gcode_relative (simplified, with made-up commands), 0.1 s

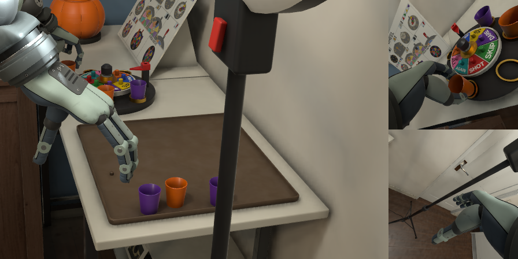R 425 -366 357, 0 0 -100, 100 0 0, 81, tips 13 -10 103, 18 89 104, 3 90 105, -11 90 102. L 125 628 75, 0 0 -100, -75 -66 0, 36, tips 13 -14 105, 20 -62 106, 5 -62 105, -8 -36 47. Base. Camera 583 -974 707, -6 90 -44, 99 9 6

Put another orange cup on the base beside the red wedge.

T2 G91 G1 X0.9 Y0.1 Z-2.9 A0.0 B0.0 C0.0 S20.6
